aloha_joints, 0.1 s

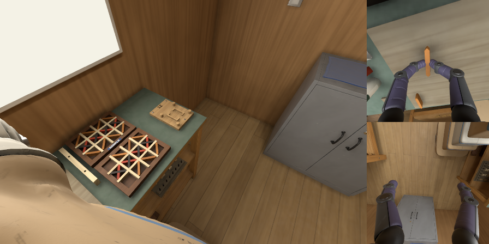R joints -15 133 18 136 -56 26 67, 263 -374 344, 0 0 -100, 0 100 0, 126, tips 0 -74 146, 0 74 147. L joints -26 75 -124 79 59 -8 -102, -206 571 47, 0 0 -100, 97 -26 0, 3, tips 0 10 145, 0 -10 146. Torso joints 624. Base. Head 31 49. Camera 78 42 691, 56 34 -75, 52 -85 0
[-0.453, 1.309, -2.168, 1.375, 1.035, -0.140, -1.779, 0.02, 0.000, 0.010, 0.145, 0.000, -0.010, 0.146, -0.267, 2.326, 0.318, 2.370, -0.984, 0.452, 1.167, 1.00, 0.000, -0.074, 0.146, 0.000, 0.074, 0.147, 0.624, 0.000, 0.000, 0.000, 0.549, 0.851]

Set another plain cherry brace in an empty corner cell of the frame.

[-0.405, 1.387, -2.170, 1.493, 1.004, -0.130, -1.864, 0.00, 0.000, -0.019, 0.127, 0.000, 0.031, 0.116, -0.267, 2.326, 0.318, 2.370, -0.984, 0.452, 1.167, 1.00, 0.000, -0.074, 0.146, 0.000, 0.074, 0.147, 0.624, 0.000, 0.000, 0.000, 0.548, 0.851]
